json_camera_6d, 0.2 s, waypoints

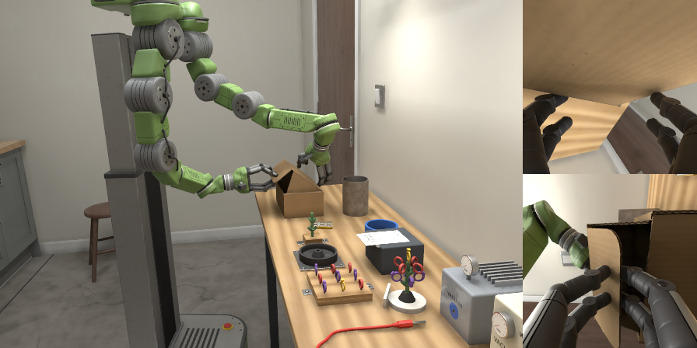R 45 7 1511, 99 -14 9, 11 96 24, 0, tips 18 -5 146, 18 10 147, -18 10 148, -18 -6 145. L 194 -3 1593, -10 63 77, -59 -66 47, 97, tips 18 56 147, 18 -57 147, -18 -56 147, -18 56 147. Base. Camera 1315, -5 -97 -24
{"right": {"position": [0.045, 0.007, 1.511], "rotation": [0.124, 0.228, -0.966, 0.114, 0.963, 0.242], "gripper": 0.000, "thumb": [0.018, -0.005, 0.146], "index": [0.018, 0.010, 0.147], "middle": [-0.018, 0.010, 0.148], "ring": [-0.018, -0.006, 0.145]}, "left": {"position": [0.194, -0.003, 1.593], "rotation": [-0.803, 0.404, -0.437, -0.587, -0.660, 0.468], "gripper": 0.097, "thumb": [0.018, 0.056, 0.147], "index": [0.018, -0.057, 0.147], "middle": [-0.018, -0.056, 0.147], "ring": [-0.018, 0.056, 0.147]}, "base": [0.000, 0.000, 0.000]}

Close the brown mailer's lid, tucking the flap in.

{"right": {"position": [0.054, 0.014, 1.514], "rotation": [0.123, 0.228, -0.966, 0.102, 0.965, 0.241], "gripper": 0.000, "thumb": [0.018, -0.001, 0.145], "index": [0.018, 0.003, 0.144], "middle": [-0.018, 0.002, 0.145], "ring": [-0.018, -0.001, 0.143]}, "left": {"position": [0.192, -0.001, 1.594], "rotation": [-0.811, 0.394, -0.433, -0.576, -0.669, 0.470], "gripper": 0.093, "thumb": [0.018, 0.056, 0.147], "index": [0.018, -0.054, 0.147], "middle": [-0.018, -0.055, 0.147], "ring": [-0.018, 0.055, 0.147]}, "base": [0.000, 0.000, 0.000]}
